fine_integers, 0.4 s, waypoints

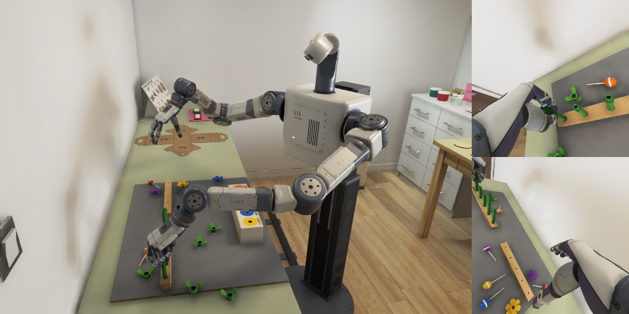R 470 -450 280, 0 0 -100, 100 0 0, 96, tips 15 -12 123, 21 106 124, 4 106 125, -13 107 122, -28 104 102. L 753 16 103, 0 0 -100, -97 25 0, 5, tips 15 -37 124, 23 -54 125, 6 -60 125, -10 -40 61, -21 -39 55. Base. Camera 1101 789 806, -57 -71 -41, -78 62 1
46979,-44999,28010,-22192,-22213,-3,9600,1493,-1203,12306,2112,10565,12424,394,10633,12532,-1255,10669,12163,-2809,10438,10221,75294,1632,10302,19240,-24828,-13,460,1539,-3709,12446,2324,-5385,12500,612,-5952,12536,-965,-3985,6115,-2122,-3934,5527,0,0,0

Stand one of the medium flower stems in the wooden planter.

46981,-44998,28011,-22193,-22214,-3,9600,1492,-1200,12307,2112,10562,12425,393,10631,12533,-1256,10666,12164,-2809,10436,10223,75282,1633,11894,19238,-24829,-9,0,1473,-4326,12260,2313,-5234,12462,612,-5456,12338,-1059,-4151,5956,-2098,-4025,5441,0,1,0
